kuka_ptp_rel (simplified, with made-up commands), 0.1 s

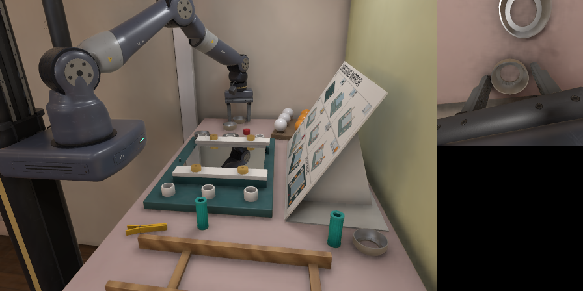R joints -56 73 46 0 61 -44, 410 513 15, 0 0 -100, -99 -16 0, 67. Torso joints 535. Base. Camera 558 -658 375, -19 91 -37, 98 18 -5

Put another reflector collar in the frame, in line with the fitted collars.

GRIP(50.4)
